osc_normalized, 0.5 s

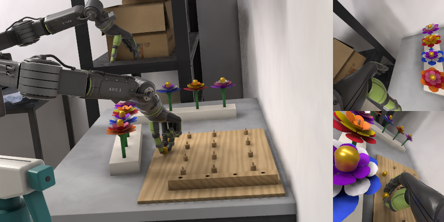R 439 -465 29, 0 -1 -100, 93 36 0, 12, tips 15 32 125, 24 59 126, 7 59 126, -10 40 66, -22 39 59. L 646 36 235, 0 0 -100, -100 0 0, 96, tips 15 12 123, 21 -106 124, 4 -106 125, -13 -107 122, -28 -104 102. Base. Camera -356 -1619 482, 56 79 -24, 80 -59 -10

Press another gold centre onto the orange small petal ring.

[0.002, 0.001, 0.059, 0.000, 0.000, 0.000, 1.00, 0.003, 0.041, -0.014, -0.004, -0.026, -0.012, -0.007, -0.031, -0.012, 0.001, -0.002, -0.032, 0.009, 0.001, -0.027, 0.000, 0.000, 0.000, 0.000, 0.000, 0.000, -1.00, 0.000, 0.000, 0.000, 0.000, 0.000, 0.000, 0.000, 0.000, 0.000, 0.000, 0.000, 0.000, 0.000, 0.000, 0.000, 0.000, 0.000, 0.000]
